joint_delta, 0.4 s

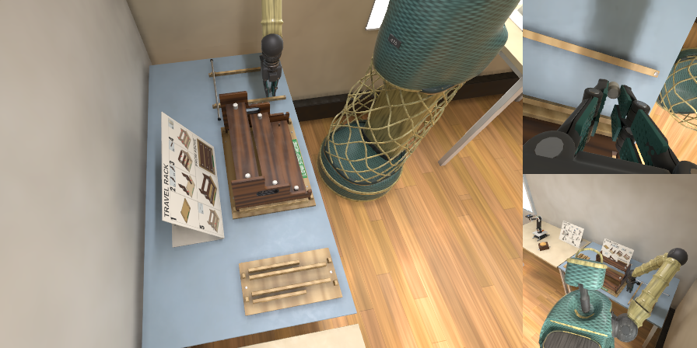R joints 129 28 21 121 104 35 -6, 613 -223 114, 1 -1 -100, -94 34 -1, 16. Torso joints 678. Base. Camera 1127 600 1059, -24 -43 -87, -87 50 0

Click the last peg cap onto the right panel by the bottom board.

R474423577475543515554490
